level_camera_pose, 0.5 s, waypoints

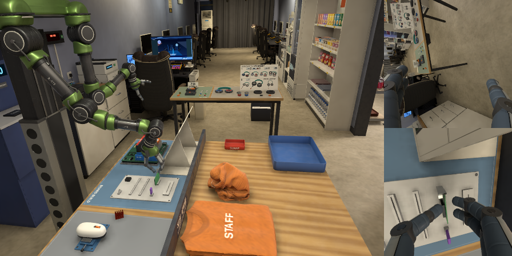R -220 720 1149, 21 98 -4, 96 -21 -17, 15, tips 0 -17 145, 12 15 147, -12 15 147. L -389 502 1952, 44 62 65, -35 78 -51, 126, tips 0 75 145, 12 -74 147, -12 -74 147. Base. Camera 1624, -2 39 92, 100 5 0
R445680537521598496596479483015t500500500i500500500m500500500 L403625738544562565465578449126t500500500i500500500m500500500 B500500500

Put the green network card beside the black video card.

R445686537520598497596479483016 L403625738544563564465578448126 B499501500
